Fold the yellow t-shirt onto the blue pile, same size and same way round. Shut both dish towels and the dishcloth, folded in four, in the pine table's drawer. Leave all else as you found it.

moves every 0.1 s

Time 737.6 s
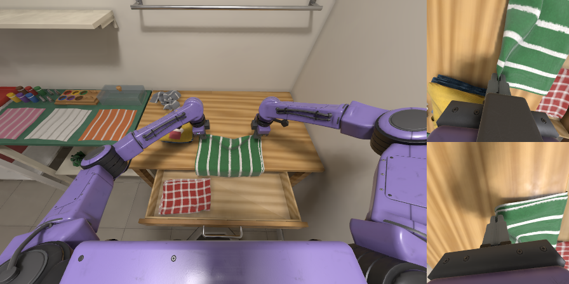C555 R557652367501599514501514401003e602561297 L490652366513598514501514401006e421601301 E500554

R499516531 L500516531503500499500
R499516532503500501500 L500515532503500499500
R499515532 L499514533503500499500
R500514533503500500500 L500513533503500498500e526499504
R500513533503500500500 L500513534503500498500e529498504
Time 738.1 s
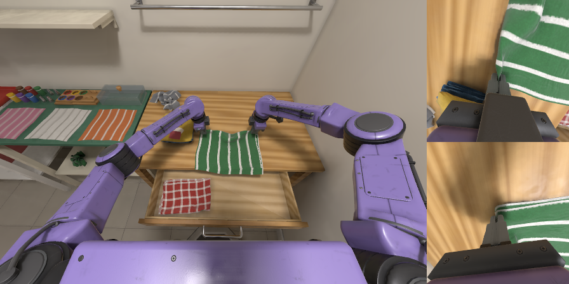C555 R557659380500599517501517401003e594569302 L490659379514598516501517401006e431601303 E500555

R499511533503500500500 L500512533503500498500e532496504
R500510528 L499510528503500499500
R500507522502500500500 L500506522
R500504513 L500502513502500500500
hold
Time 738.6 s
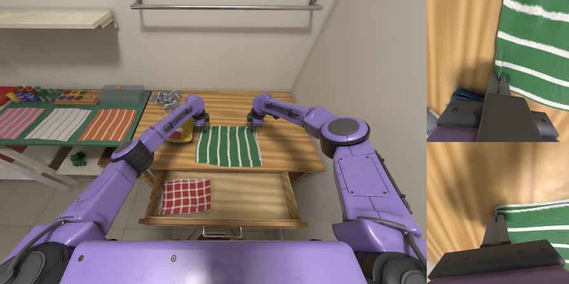C555 R557662389500598519501519402003e585576306 L490662389516597519501519402006e442599304 E500554

L500499502
hold
hold
hold
R500500501501500500505 L500500501501500500509
R500501502501500500512 L500501502501500500510
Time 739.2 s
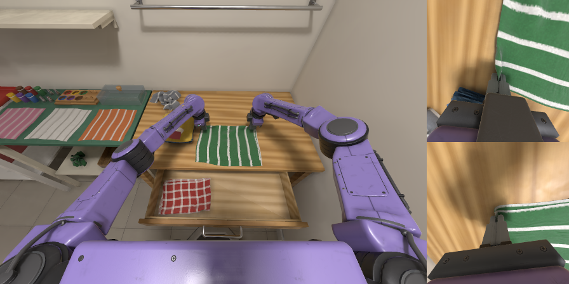C555 R557662390500598520501520402006e585577306 L490662389516597519501520402007e443598304 E500554

R500501504502500500500 L500501504502500500508
R500501505502500500509 L500501506502500500508
R500501507503500500500 L500501507503500500500
R500501508503500500506 L500500508503500500515
R500500509504500500500 L499500509504500500500
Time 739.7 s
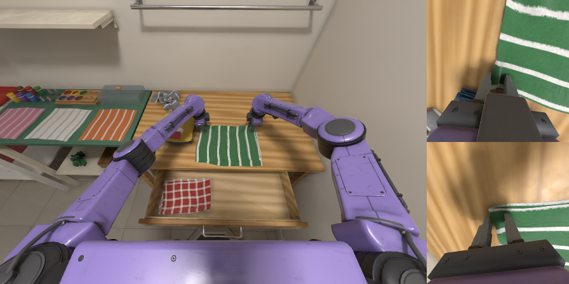C555 R557663392500597523501523403030e584577306 L490663391516596522501522403030e444598305 E500554

R500498511505500500500 L500498511505500500500
R500495512505500500500 L500496512506500500500
R500492513506500500503 L500492513506500500504
R499487512505500500500 L500487512505500500500
R499481510505500500503 L500481510505500500500
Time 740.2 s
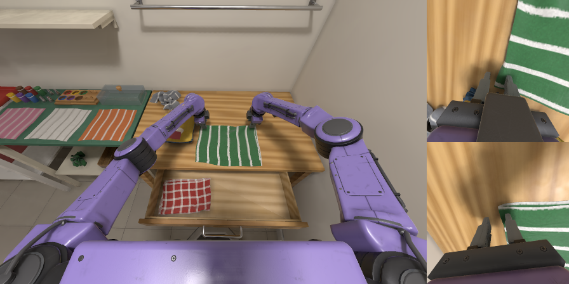C555 R557660397500596529501529404033e582577307 L490661396516594529501529404034e445596305 E500554

R498474504 L501474504
R498469498502500500500 L502469498502500500504e484496502
R497469494e515480495 L502469494e484497501
R498473493 L503474493
R498483495 L502483495
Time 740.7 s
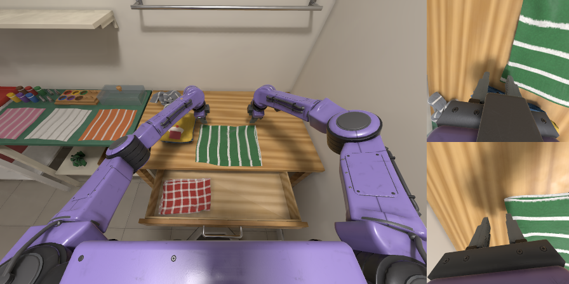C555 R556649397500595532501532405036e587570306 L491650396516593532501532405038e440595306 E500554

R500492497
hold
hold
hold
R497500499500496499503 L501498494499496499500
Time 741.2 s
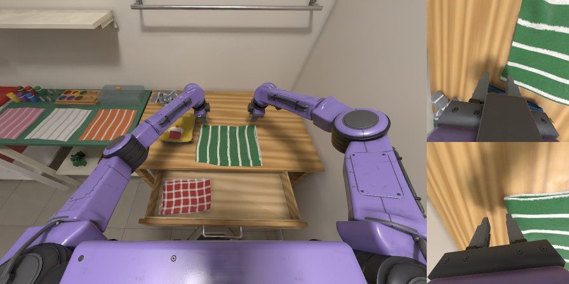C555 R556647396500595532501532405036e588569305 L491648395516593532501532405038e439594306 E500554

R494500499500492497505 L501496489498492499503
R490500498500486495500 L503494481496486498500
R487500498500482494500 L504493476495482497500
R486500498500479493500 L506493471494479496500e484506496
R485500498500478493505 L507493470494478496500
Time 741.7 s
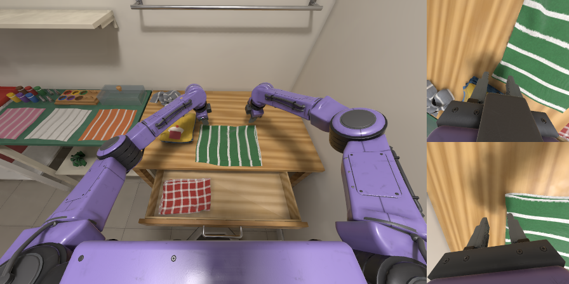C555 R552648395499595532520531407041e586569306 L492645388513594530520528406041e434595305 E500554

R485500498500478493500 L509494469494477496500
R485501497500478493500 L509495469494477496504
R485501497500478492500 L511496468494477496500e493503498
R485502497500478492504 L511496468494477496500e494503498
R484501497500478492500 L512497468494477496500e496503498
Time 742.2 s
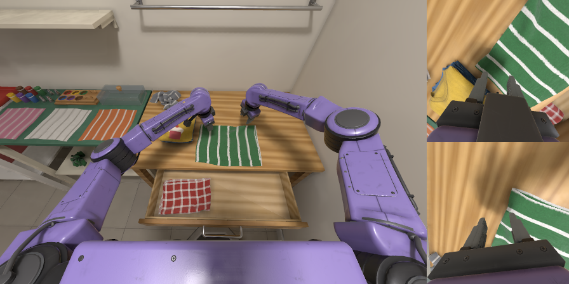C555 R546648394500595532551527419050e583569306 L496643376509596527550519416045e429597304 E500554

R485502497500478493500 L512498468493477496503e498502499
R484501497500478493500 L513499467493478496500e498502499
R484502497500478493505 L514500467494478496500e498501499
R483503496500478493500 L515500467495477497500
R484504496499478493500 L516501467495477498503
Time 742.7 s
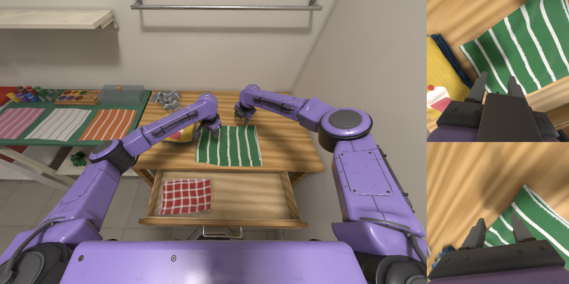C555 R540649393500595531576521439055e581570307 L501643363507597522575509435048e428597304 E500554

R483505496499478493500 L517502467495477498500e506500501
R483506496499479493505 L519503466495477498500e508501501
R483507496500479493500 L520504466496477498500e511501502
R483508496500479493500 L521504466496477499503e512499502
R483509496500478493500 L523505465496477499500e514499502
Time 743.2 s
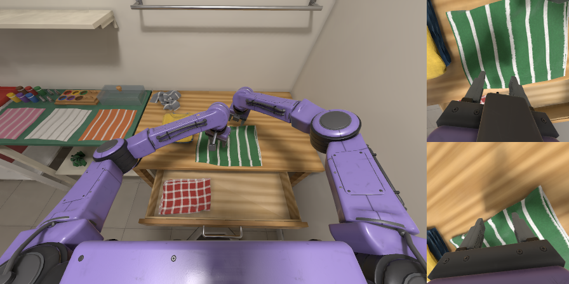C555 R533651392500595530593511465060e577572308 L509644349503598518592504462054e431597304 E500554

R483510496499478493505 L524506465496476499500e516499502
R482511495500478493500 L525507464496476498500e518500502
R483511495500479494500 L525508466496477498503
R485509496500482495500 L522507470496481498500
R488506497500486496500 L517506477497485499500
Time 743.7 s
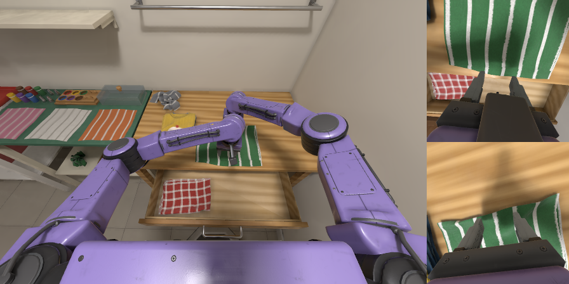C555 R526656390500595530600502494065e572576309 L519647335500599514600500493057e438597305 E500554

L510503486
R496502499
L502500498
hold
hold
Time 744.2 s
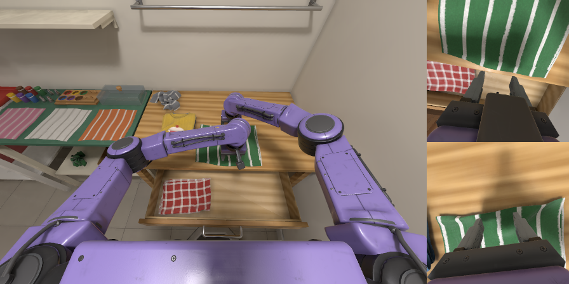C555 R524657389500595530600500501065e571576309 L522648332500599512600500501057e440596305 E500554

hold
R500503500
R500506499e501508500
R500511499e499510500
R500514499
R500516499
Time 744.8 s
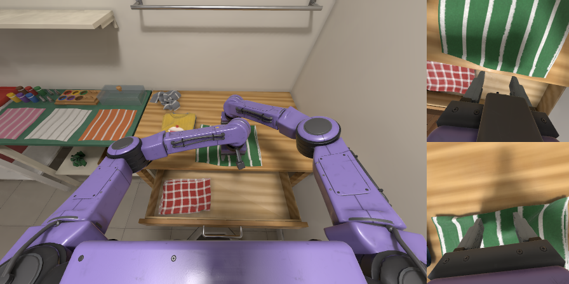C555 R524660389500595530600500501065e571579309 L522648332500599512600500501057e440596305 E500554

R500516499
R500514499
R500510499
R500507499
hold
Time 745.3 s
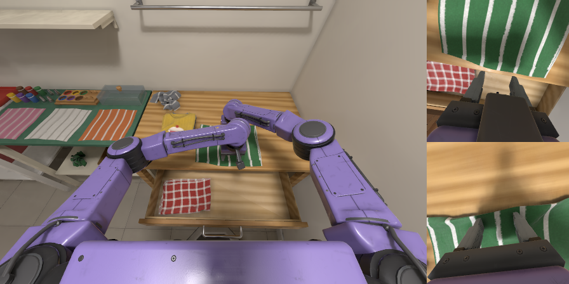C555 R524665389500595530600500501065e569581309 L522648332500599512600500501057e440596305 E500554

hold
hold
R500502500499500500493
hold
hold
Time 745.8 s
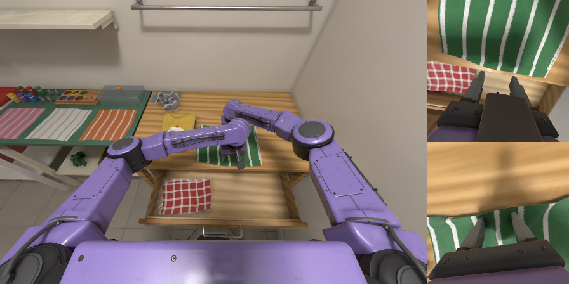C555 R524665389500596529600500501058e569582309 L522648332500599512600500501057e440596305 E500554

hold
hold
R500501500500500500493
hold
R500501500500500500492
hold
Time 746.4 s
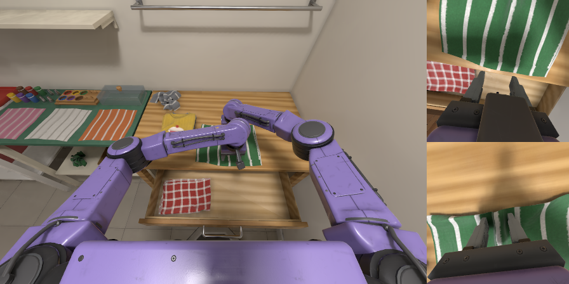C555 R524665389500596529600500501043e569582309 L522648332500599512600500501057e440596305 E500554

R500501500500499500493
hold
hold
hold
R500502500500500500493
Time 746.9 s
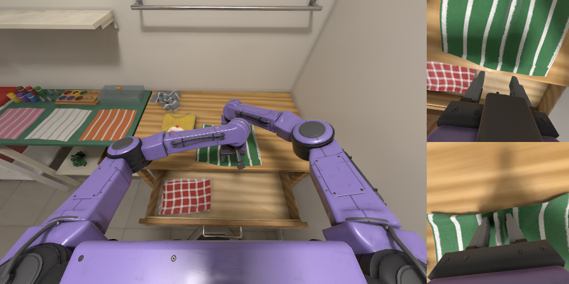C555 R524665389499596529600500501029e569582309 L522648332500599512600500501057e440596305 E500554

hold
R500501500500500500492
hold
R500501500500500500493
hold
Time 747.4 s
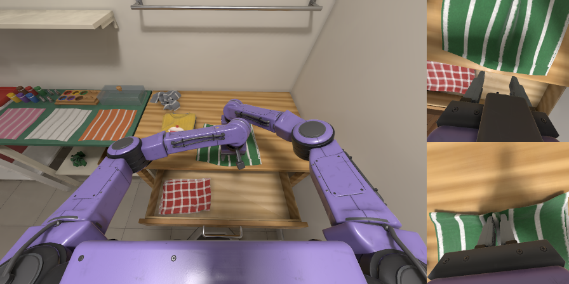C555 R524665389499596530600500501015e569582309 L522648332500599512600500501057e440596305 E500554

R500502500500500500493
hold
R500502500500500500494
R500502500500500500494
R500502500500500500494
R500502500500500500494
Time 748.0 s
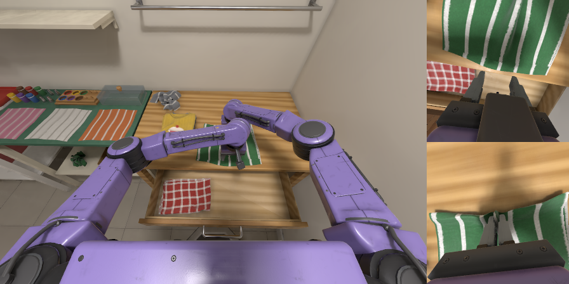C555 R524665389500595530600500501010e569582309 L522648332500599512600500501057e440596305 E500554

R500502500500500500495
R500502500500500500495
R500502500499500500495
hold
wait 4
R499498501 L500501502
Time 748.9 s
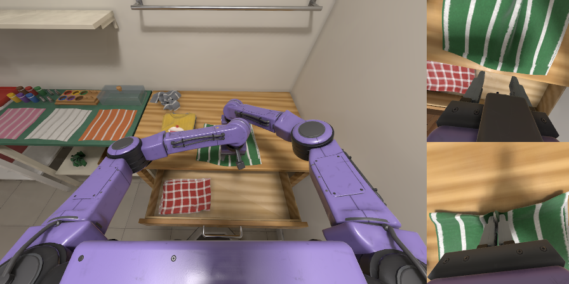C555 R524665389500596529600500501010e569582309 L522648332500599512600500501057e440596305 E500554

R499494502501500500500 L501502504
R500489504 L502503508
R500487506 L503503510e505504499
R501488508501500500500 L503503512e506504499
R500492510502500500500 L502503512e506504499
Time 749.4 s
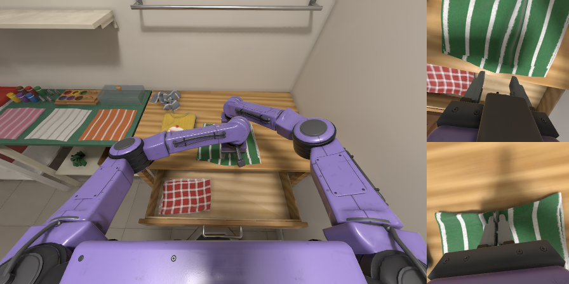C555 R524661391500595530600500501009e569580309 L522648335500599512600500501057e442597305 E500554

R500495512 L502504514e506502499
R500498513503500500500 L501504515e506502499
R500499515503500500500 L501504516
R500499516504500500500 L501503516
R500499518504500500500 L501502517
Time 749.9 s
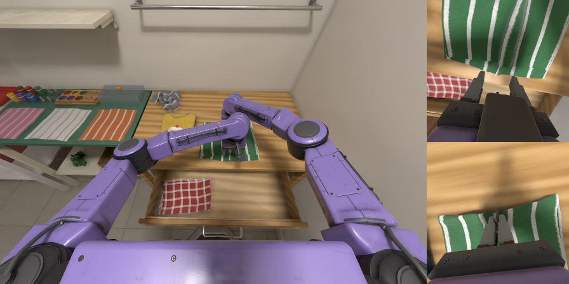C555 R524660396500594533600500501009e565582309 L523650341500599512600500501057e444597305 E500554

R500499518 L501502517
R500499516503500500500 L500502515
R500500500500500500500 L500500500
hold
hold
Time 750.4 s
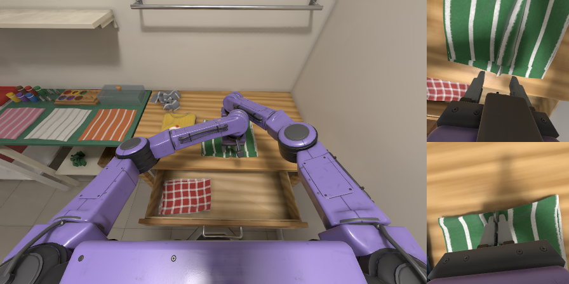C555 R524660400500593536600500501009e561584308 L523650344500599512600500501057e446596305 E500554

hold
hold
hold
R500500500500500501500 L500500504502500500500
R500500500500500502500 L501500508504500500500
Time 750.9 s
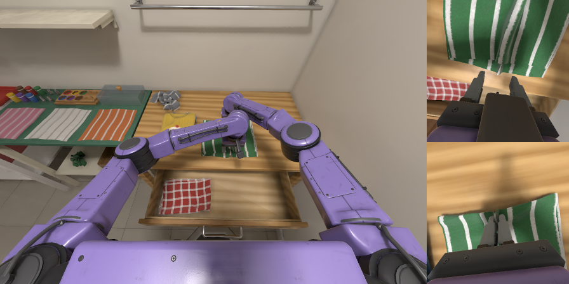C555 R524660399499594535600500501009e562583308 L523650344500599512600500501057e445596305 E500554

R501500500500499504500 L501501513508500500500e501503499
R500500501499499505500 L501503517510500500500
R500500501499499505500 L501505518512500500500
R500500501499499506500 L501506518513500500500
R500499501500499506500 L501507516513500500500
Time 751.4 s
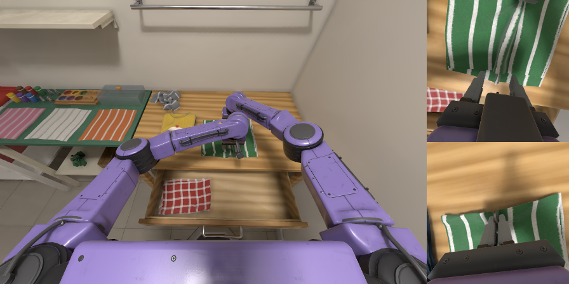C555 R524660399493594534600506502009e563584308 L523652350500597525600500501057e446597305 E500554

R500500500500499506500 L501508515513500500500
L501509512510500500500
L501511510e502507497
L501513509503500500500
L501516508
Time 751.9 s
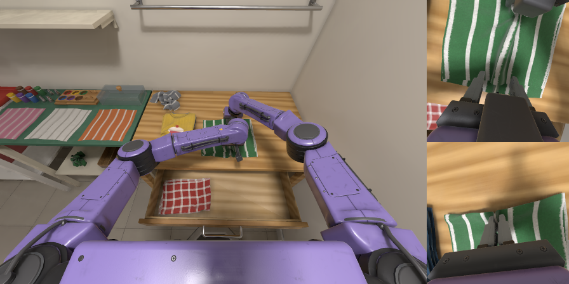C555 R524660399488593534599512503009e566584308 L524656355499593537600500501057e446599304 E500554

L500518507
L500520505501500500500
L499517504
L500514502
L500508501501500500500
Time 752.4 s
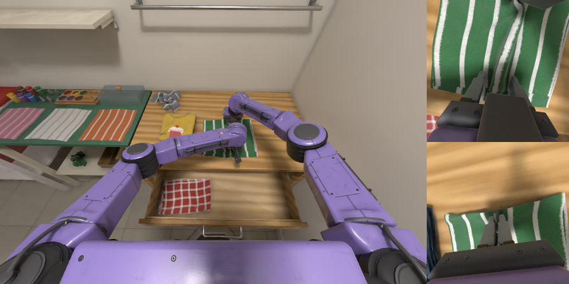C555 R524660399488593534599512503009e566584308 L524663358499593538600500501057e448601303 E500554

hold
hold
hold
hold
L500500500500500500490
L500500500500500500490
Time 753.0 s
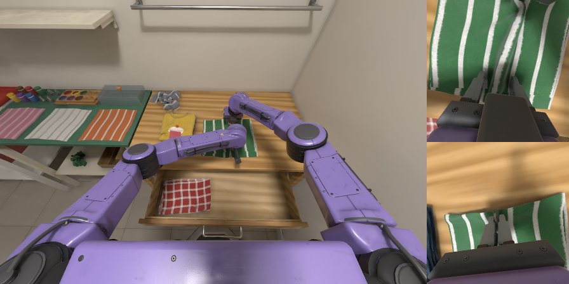C555 R524660400488593534599512503009e566584308 L524664358499592539600500501055e448601303 E500554

hold
hold
L500501500500500500493
hold
hold
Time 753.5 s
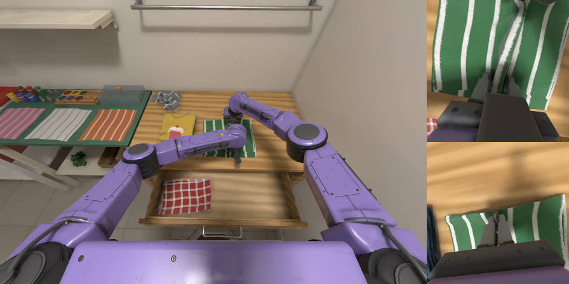C555 R524660400488593534599512503009e566584308 L524664358499592539600500501040e448601303 E500554

hold
L500501500500500500492
hold
L500501500500500500492
hold
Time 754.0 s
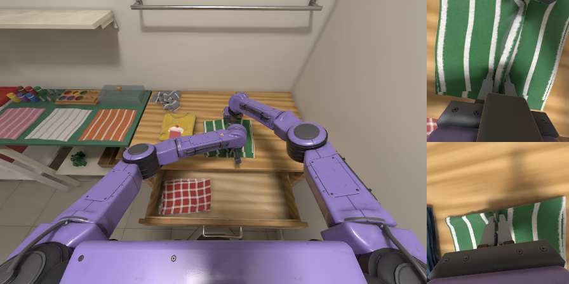C555 R524660400488593534599512503009e566584308 L524664358499592539600500501024e448601303 E500554

L500501500500500500492
hold
L500501500500500500491
hold
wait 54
R500493500499501499500 L499494500500501500500e497501500
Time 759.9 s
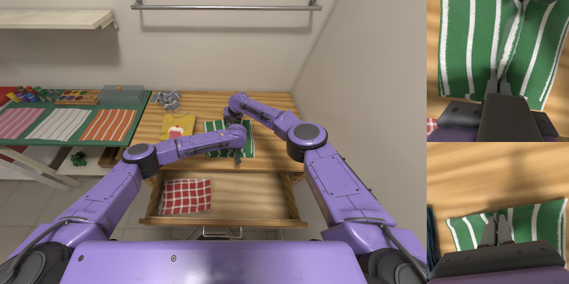C555 R524660400488593534599512503009e566584308 L524664358499592539600500501009e448601303 E500554

R501485500499503497500 L499485500500502500500e495497502
R502475499498505495500 L498473499500504500500e490493504
R503468498498506494500 L498465498500505500500e488489505
R503463497498507493500 L496460497500506500500e487486506
R504462496498507493500 L496459496500506500495e487484506
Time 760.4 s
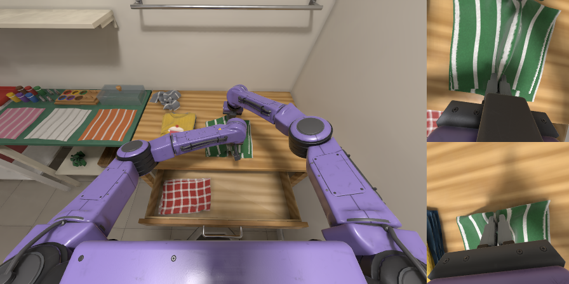C555 R525650399496594533600506497009e566578309 L523654357501592539600500496008e445598304 E500555

R505461494498509494500 L495458495499508500500e486483506
R506460492498510496500 L495457493499510500500e485484505
R509457489498512498500 L494455490499512500500e483483505
R510456485498513499500 L494454487499513500500e482483504
R513458482498514500500 L493456485499513500500e481483503
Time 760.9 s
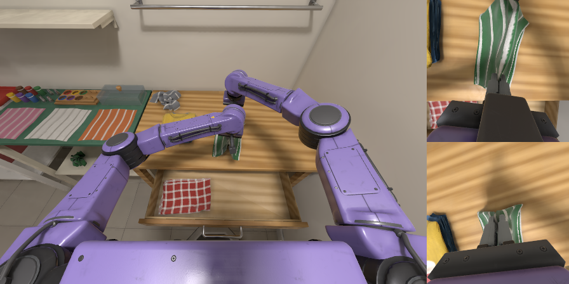C555 R528634396505595531598500482009e569567309 L521636354507592538598500482007e438592306 E500554

R514463480498514500500 L492461485499513501500e483486502
R515472480498514500500 L492471487499514501500
R514482480498514501500 L493481490498515501500
R514490481498515501500 L494489492498515501500
R514494481498516501500 L494494493499515501500
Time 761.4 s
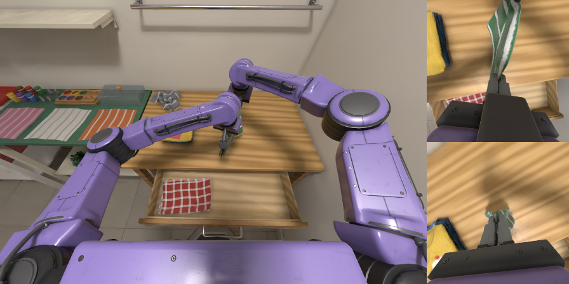C555 R533622388510596527593500463009e577557306 L518624349513593534593500463007e431587307 E500554

R514496482499516501500 L494496493499515501500
R515496482499516501500e515491494 L494497494499515500500e489506496
R515497482499515500500 L494497494499516500500e489508496
R515497482498515500500 L494497495499516500500
R514498482498515501500 L495497495499516501500
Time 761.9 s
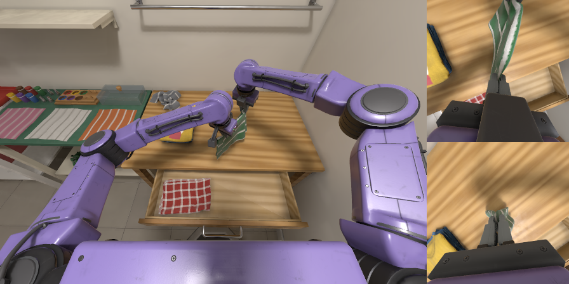C555 R539621381515596523583501444009e583552303 L516623347520594529583500444007e427590306 E500554

R514498482498515501500 L495498495499515501500
R514498482499516501500 L496498496499515501500
R514499482499516501500 L496498496499515501500e494506497
R513499482499516500500 L497499497499515500500
R512499482498515501500 L497500497499515500500
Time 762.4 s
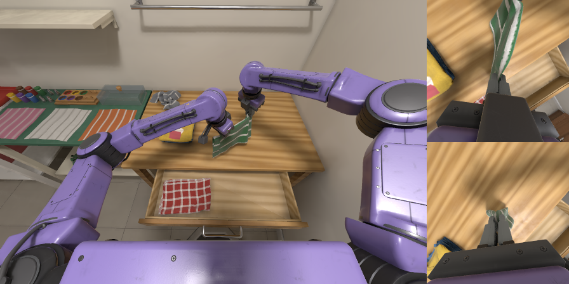C555 R545621374518597518568501427009e587548301 L514622345524594523569500427007e424591305 E500554

R511499482498515500500 L499500498499516500500
R511500481498515501500 L500500498500516501500
R511500481499516500500 L501500499500516501500
R510501481499516501500e510494493 L501500499500515501500e502505499
R510500482500515501500 L501500500500515500500
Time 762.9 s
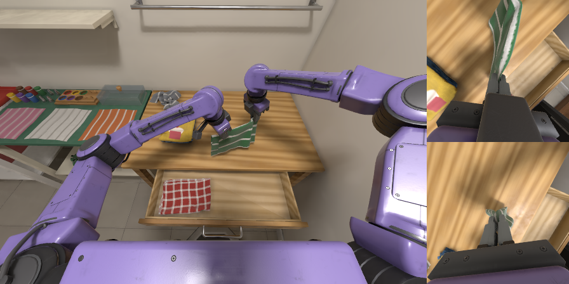C555 R549621366521597513551500414009e590544298 L514623344528595517551500414007e423592304 E500554

R509501482500515501500 L500501501500515500500
R509501482500515500500 L500502502500515500500
R509502482499516500500 L500501503500516500500
R509502482499516500500 L501501503500516500500
R508502482499516501500 L501502503500516501500e507504501
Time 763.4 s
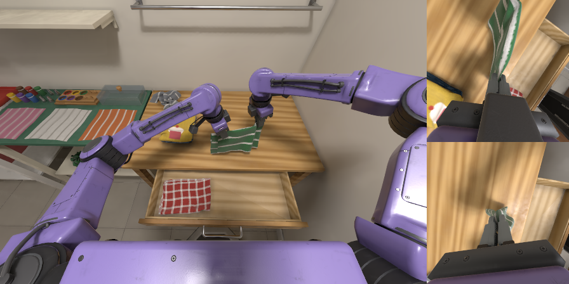C555 R553621359522597508531501405009e594542295 L514623345531595510531500405007e424594304 E500554

R507502481499515501500 L502503503500515501500
R507502482499515501500 L502503504500515501500
R507503482499515501500 L502503505500515500500
R507503482500515501500 L502503505500515500500
R506503485500513500500 L502503505500513500500
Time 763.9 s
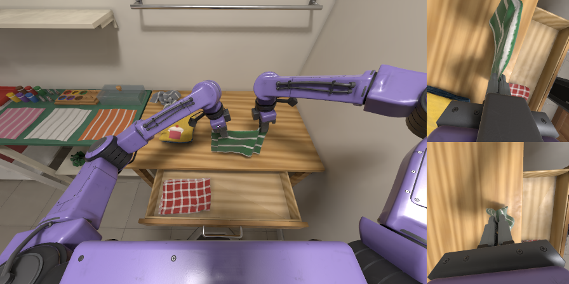C555 R556622352521598502510500400009e596539291 L515624347531595503510500401007e428594305 E500554

R504502488500510500500 L502502504500510500500
Le506503500
Re503502500
R500500499
hold
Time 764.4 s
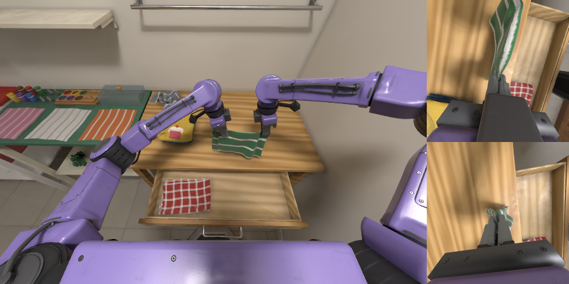C555 R557623349522598500501500400009e598538290 L515625348531595500502500400007e430595305 E500554

hold
hold
hold
hold
hold
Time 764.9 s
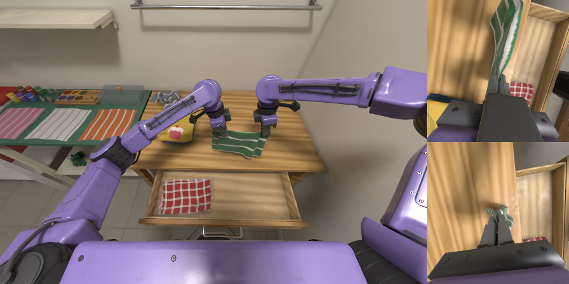C555 R557623348522598500501500400009e598538290 L515625348531595500502500400007e430595305 E500554

hold
hold
hold
hold
hold
hold
